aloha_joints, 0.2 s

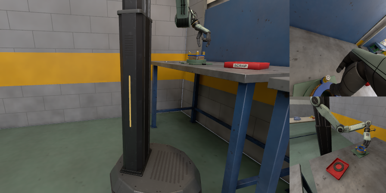R joints -83 38 73 -39 -109 80, 278 602 1018, 0 0 -100, 98 -19 0, 24, tips 19 27 149, 20 86 150, 8 52 89, -13 49 79. Torso joints 746. Base. Camera 151 -890 942, -24 94 -26, 97 25 1
[-1.450, 0.655, 1.280, -0.689, -1.901, 1.404, 0.21, 0.019, 0.027, 0.149, 0.020, 0.086, 0.150, 0.008, 0.052, 0.089, -0.013, 0.049, 0.079, 0.746, 0.000, 0.000, 0.000]

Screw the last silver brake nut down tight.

[-1.465, 0.567, 1.493, -0.694, -1.916, 1.213, 0.21, 0.019, 0.026, 0.149, 0.019, 0.086, 0.150, 0.008, 0.053, 0.089, -0.013, 0.049, 0.079, 0.746, 0.000, 0.000, 0.000]
